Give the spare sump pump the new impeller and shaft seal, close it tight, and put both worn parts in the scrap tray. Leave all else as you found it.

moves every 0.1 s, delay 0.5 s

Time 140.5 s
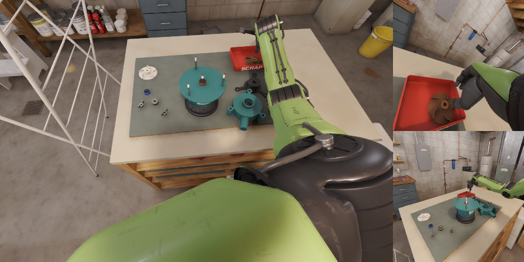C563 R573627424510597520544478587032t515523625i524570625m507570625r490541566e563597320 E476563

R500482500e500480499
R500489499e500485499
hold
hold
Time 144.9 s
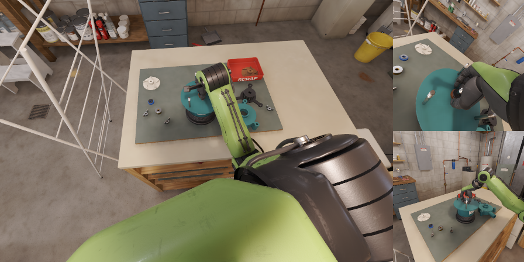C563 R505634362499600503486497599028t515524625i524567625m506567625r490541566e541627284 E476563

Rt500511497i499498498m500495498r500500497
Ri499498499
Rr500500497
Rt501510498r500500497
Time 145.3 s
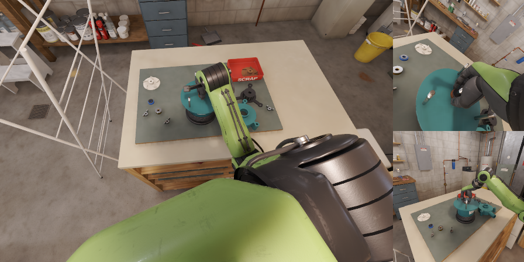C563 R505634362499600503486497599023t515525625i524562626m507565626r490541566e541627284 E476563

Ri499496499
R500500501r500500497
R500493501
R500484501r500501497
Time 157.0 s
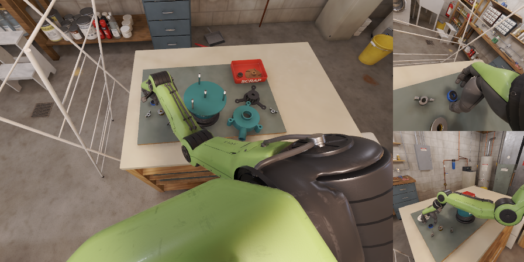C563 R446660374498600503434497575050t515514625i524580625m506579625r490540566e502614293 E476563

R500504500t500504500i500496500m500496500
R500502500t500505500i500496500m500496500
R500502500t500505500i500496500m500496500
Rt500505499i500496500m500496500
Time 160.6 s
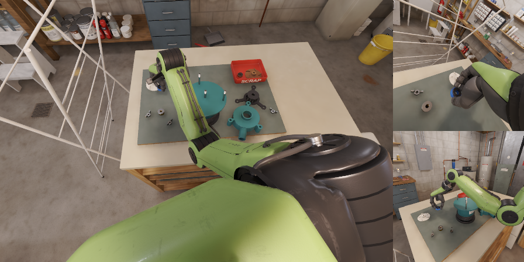C563 R463632371498600501443498582023t515528624i524566625m506566625r490542559e508617293 E476563

R548496489500517499500
R546500489500517499500
R543501490500517499500
R536503492500514499500
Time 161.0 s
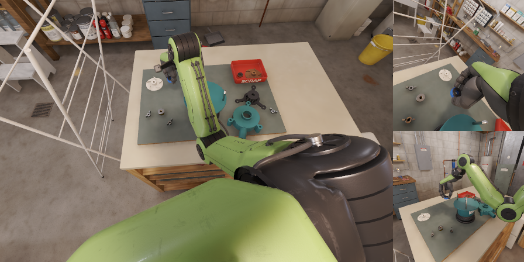C563 R478618367498600502455497589023t515528624i524566625m506566625r490542558e514618296 E476563

R527504494501511499500
R515503496
hold
hold
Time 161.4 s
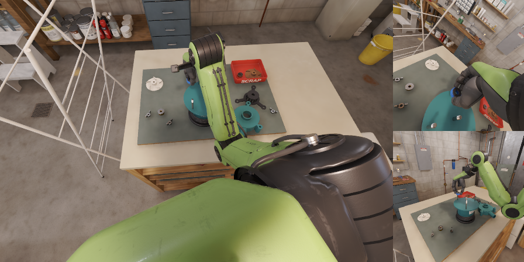C563 R497615362499600503477497597023t515528624i524566625m506566625r490542558e529621295 E476563

Rt501507498i499496499r500501499
hold
hold
R501507499
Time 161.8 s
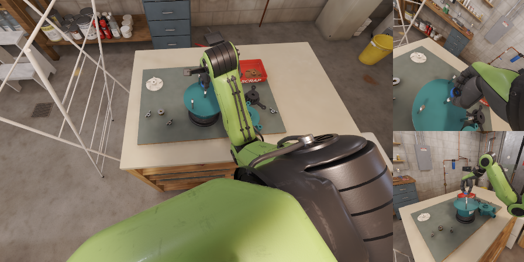C563 R508616359500600504492496600023t515528624i524566625m506566625r490542558e540623293 E476563

R501515498
R501517498
R500514499
R500510500
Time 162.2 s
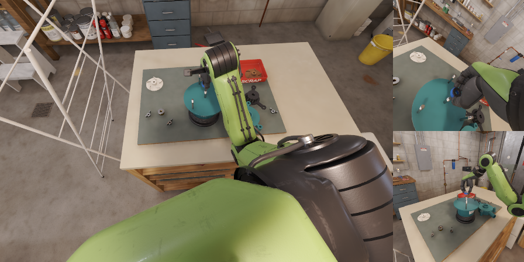C563 R509616359500600504492496600023t515528624i524566625m506565625r490543557e540623293 E476563

R499507500500500500500
R499506500
R500505500500499500500
R500503500
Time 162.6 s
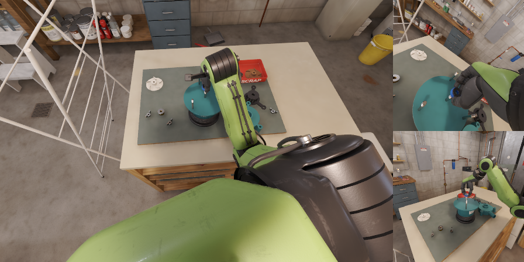C563 R509621359500600504492496600023t515528624i524566625m506565625r490543557e542624290 E476563

R500501500500500500500
hold
hold
R500505500
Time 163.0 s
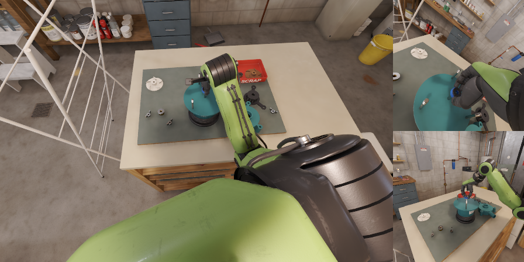C563 R509625359500600503492497600023t515528624i524566625m506565625r490543557e543625287 E476563

R500511499500499500500
R500515499
R500516500500499500500
R499513500500499500500
R499511500500499500500
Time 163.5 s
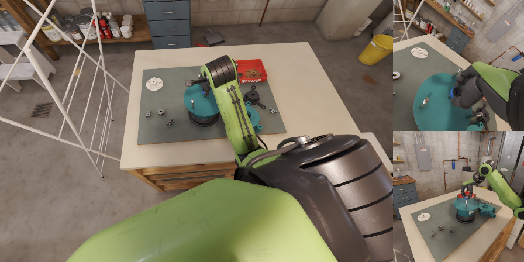C563 R509626359500600503492497600023t515528624i524566625m506565625r490543557e543626287 E476563

R500507500
R500504500
hold
hold
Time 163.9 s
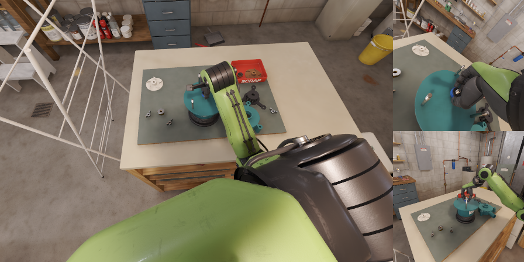C563 R509631359500600503491497599023t515528624i524566625m506565625r490543557e544627283 E476563

R500501500
hold
Rt501503500i500498500m500498499
Rt500500501i500499500m500499500
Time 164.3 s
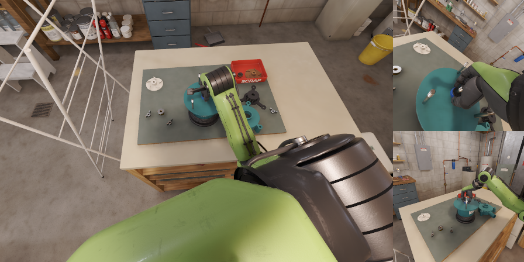C563 R509634359500600503490497599023t515528624i524566625m506565625r490543557e545627281 E476563

Rt500498500i500501500m500501500
Rt500497500i500503500m500503500
R500496499t500496500i500504500m500504500
R500488499501500500500t500493500i500506500m500506500r500499502
R500477500502501500500t500495500r500499505
R500467500502501500500r500499505
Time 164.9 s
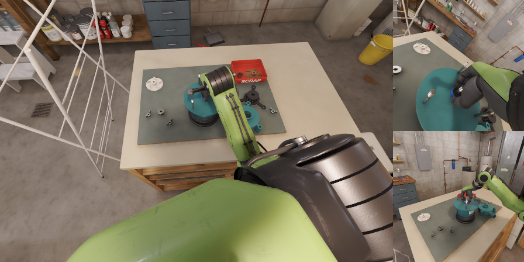C563 R509634359500600503490497599024t515527624i524566626m506566625r490543557e545627281 E476563

R500462500502501500500r500499505
R500462500502501500500r500499504
R500470500501501500500r500499503
R500485500
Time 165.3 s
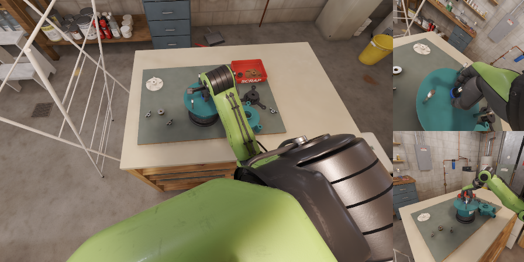C563 R509632359500600504490496599032t515523624i524571626m506570625r490543557e545627282 E476563

Rr500500501
hold
hold
B500500503
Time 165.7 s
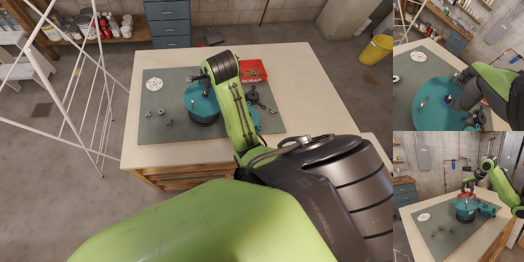C563 R509618359499600507491493599038t515520624i524573626m506573625r490541564e542624290 E476563

B500500514
B500500529
R498500500 B500500545
B500500557
B500500566
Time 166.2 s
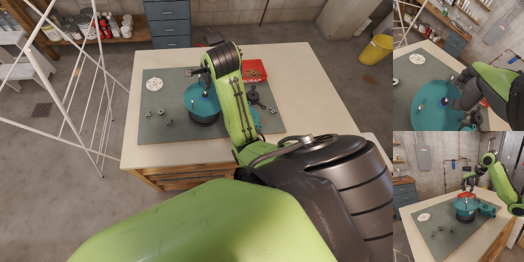C563 R509614359500600507492493599038t515520624i524573626m506573625r490541566e541623293 E476563

B500500572
B500500575
B500500574
B500500570
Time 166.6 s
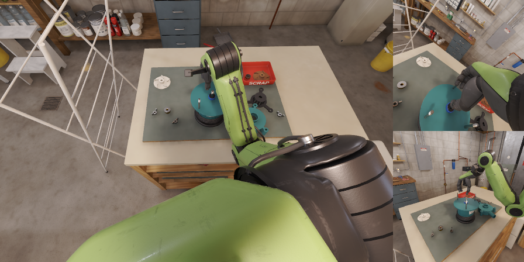C563 R509614359499600507492493599038t515520624i524573626m506573625r490541566e540623293 E476563

B500500562
B500500551
B500500538
B500500523
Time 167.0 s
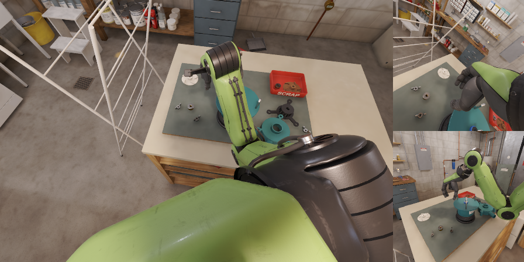C563 R509614359499600507492493599038t515520624i524573626m506573625r490541566e540623293 E476563

B500500509
R501500500
hold
hold
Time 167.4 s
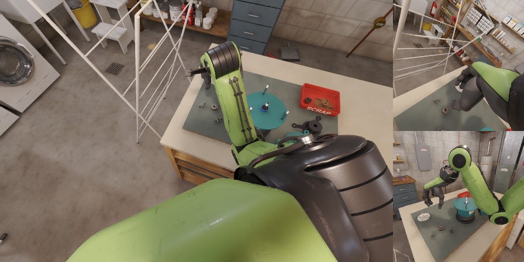C563 R509614359500600507492493599038t515520624i524573626m506573625r490541566e541623293 E476563

hold
R505507509500503500500t500498500i500502500m500502500
R511515518500506500500t500496500i500504500m500504500
R516523527500508500500
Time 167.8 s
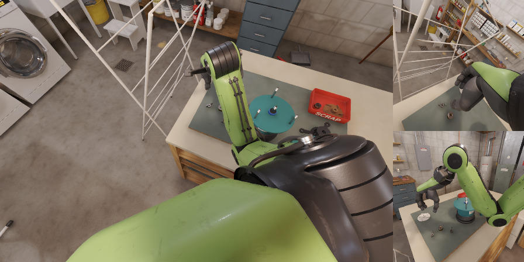C563 R509614359500600507492493599038t515520624i524573626m506573625r490541566e541623293 E476563

R519527532500509500500
R521529534500509499500
R522529535500509500500
R521529535500509500500
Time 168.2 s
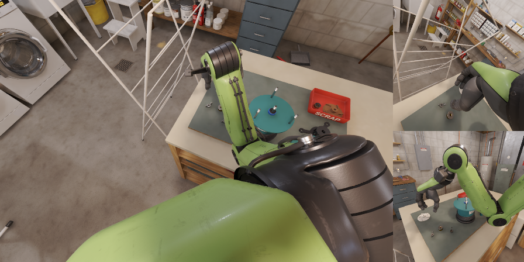C563 R510615360500600507493493600039t515520624i524574626m506574625r490541566e542623293 E476563

R522529536500508500500
R522529536500507500500
R522529536500506500500
R522529536500505500500
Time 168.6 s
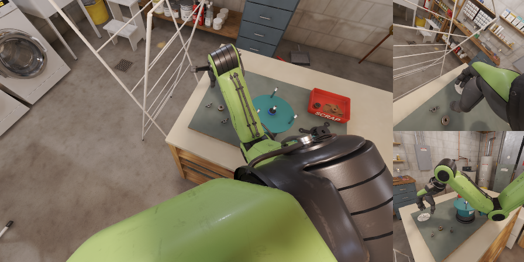C563 R517626372501600506505494600046t515516624i524577626m506577625r490541566e548621294 E476563

R522529536500505500500
R522528536500504501500
R521527534500504501500
R519523529
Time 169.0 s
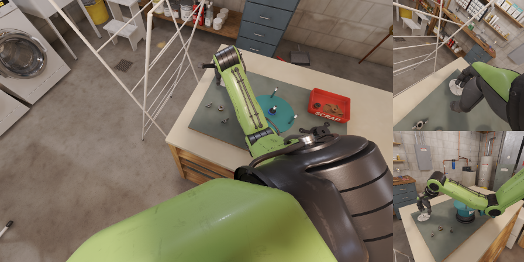C563 R526638387502600505517495598046t515516624i524577626m506577625r490541566e551618299 E476563

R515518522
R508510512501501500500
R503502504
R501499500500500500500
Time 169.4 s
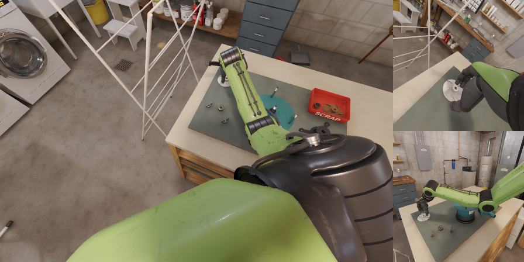C563 R534651402502600503524496597046t515516624i524577626m506577625r490541566e550613306 E476563

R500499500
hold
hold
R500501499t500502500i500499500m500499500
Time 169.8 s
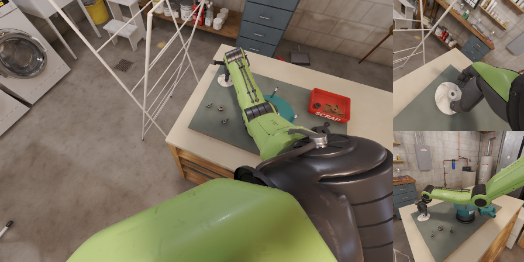C563 R540659411501600503527497596046t515516624i524577626m506577625r490541566e548607313 E476563

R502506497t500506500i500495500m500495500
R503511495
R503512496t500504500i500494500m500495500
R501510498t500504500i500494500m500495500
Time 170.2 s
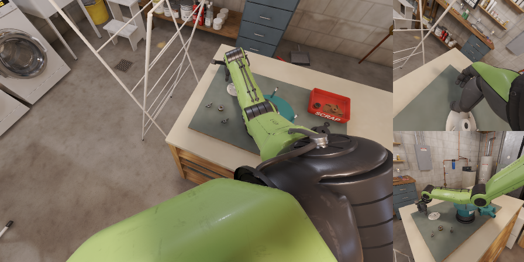C563 R541659412501600503527497596046t515516624i524577626m506577625r490541566e548607314 E476563

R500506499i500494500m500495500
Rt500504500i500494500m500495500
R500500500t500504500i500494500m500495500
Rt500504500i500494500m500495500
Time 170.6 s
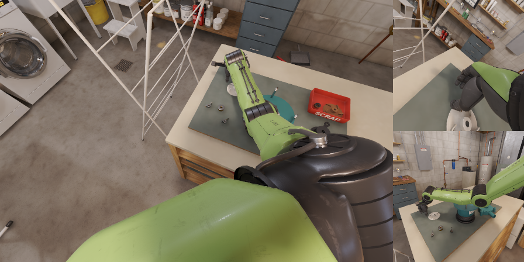C563 R541661411501600503527497596037t515521624i524573626m506573626r490541566e548608313 E476563

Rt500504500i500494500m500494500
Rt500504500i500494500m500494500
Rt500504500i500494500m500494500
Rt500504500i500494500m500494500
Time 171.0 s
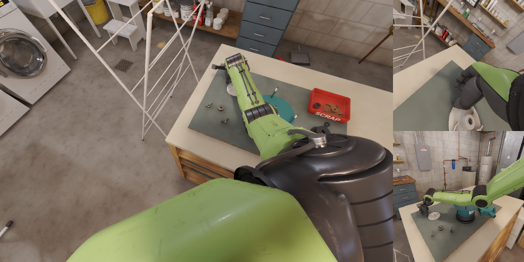C563 R542664410501600503527497596027t515525624i524566626m506567626r490541566e548608312 E476563

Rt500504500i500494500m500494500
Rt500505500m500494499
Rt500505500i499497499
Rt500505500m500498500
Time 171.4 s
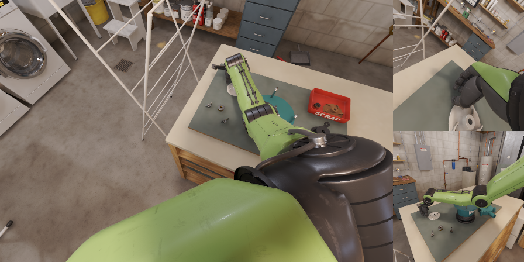C563 R542664410501600503527497596014t515530624i524558626m506560626r490541566e548608312 E476563

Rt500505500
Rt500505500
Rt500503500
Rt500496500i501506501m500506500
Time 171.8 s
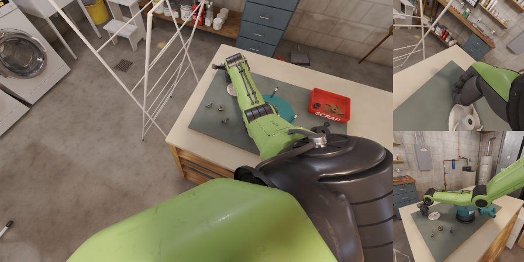C563 R542664410501600503527497596002t515535624i524552626m506552626r490541566e548608312 E476563

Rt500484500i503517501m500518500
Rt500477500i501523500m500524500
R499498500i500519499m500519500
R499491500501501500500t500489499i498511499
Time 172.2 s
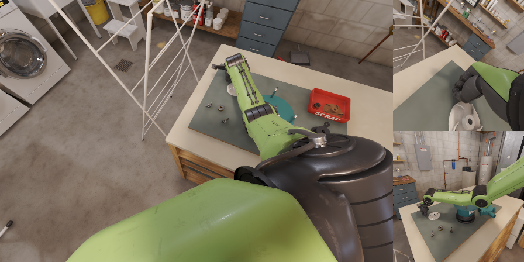C563 R542664410501600503527497596000t515540625i524551625m506551626r490541566e548608312 E476563

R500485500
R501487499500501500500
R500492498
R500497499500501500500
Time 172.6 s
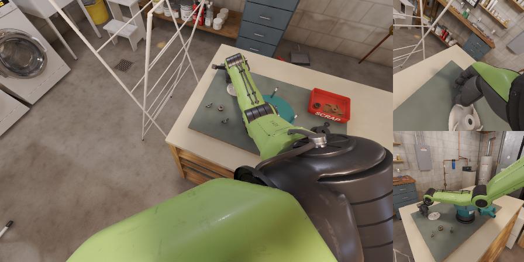C563 R542664410501600503527497596025t515527625i526566626m506567626r490541566e548608312 E476563

hold
R500500500500500500500
hold
hold
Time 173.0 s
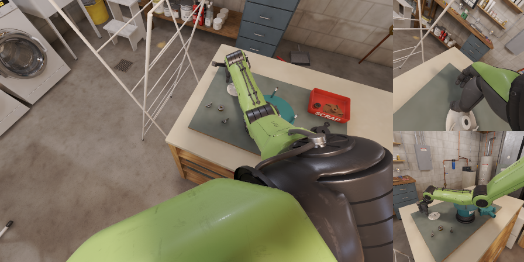C563 R542660410501600504528496596046t515516624i524577625m506577626r490541566e549609312 E476563

hold
hold
R499500500
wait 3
R500490500500501500500
R500479500500502500500
R500472500500503500500
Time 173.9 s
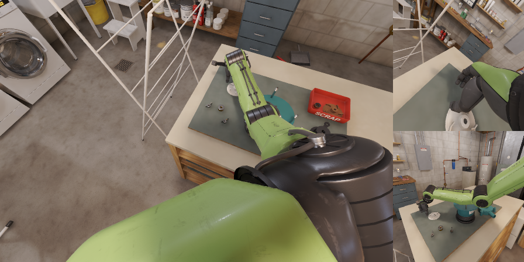C563 R541659410501600504528496596046t515516624i524577625m506577626r490541566e549609312 E476563

R500472500500503500500
R500482500
hold
hold
hold
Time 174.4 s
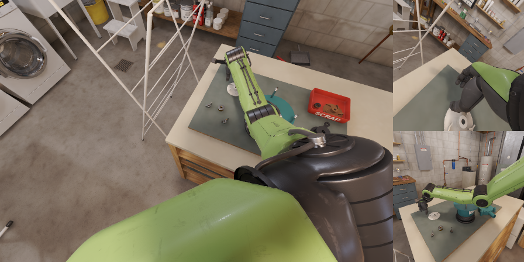C563 R541655410501600504530496595046t515516624i524577625m506577626r490541566e550608312 E476563

R499500500
B499500500
B490500498
B475500494
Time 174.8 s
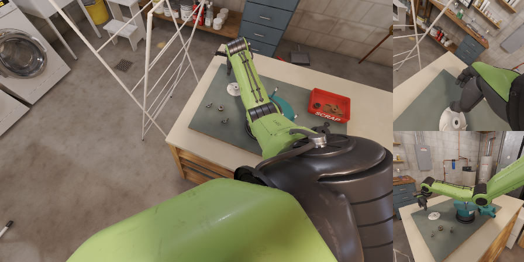C563 R541647410501600504532496595046t515516624i524577625m506577626r490541566e551607313 E476563

B461500490
B456501488
B461500489
B475500494
hold
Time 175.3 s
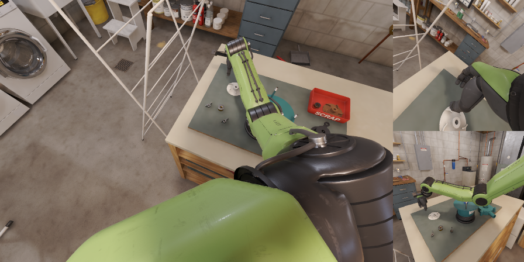C563 R542648410501600503532496595046t515516624i524577625m506577626r490541566e551607312 E476563

hold
hold
hold
hold
